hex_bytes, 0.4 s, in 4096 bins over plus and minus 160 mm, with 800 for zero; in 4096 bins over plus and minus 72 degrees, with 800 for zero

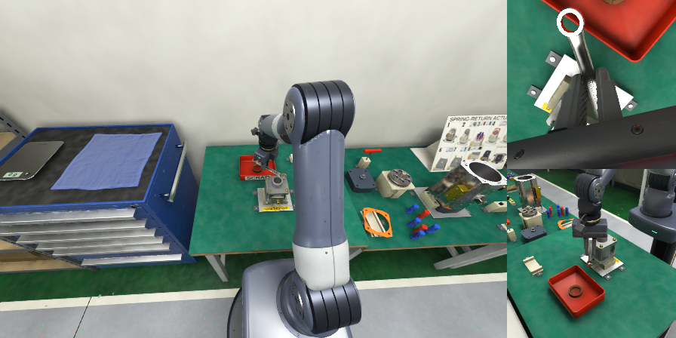R 51 618 536, -3 100 3, 59 -1 80, 12. Base. Head -3 50. Camera 753, 0 77 64, 100 0 0

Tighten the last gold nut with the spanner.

751A858017E47F1B7EFF2800800800800800
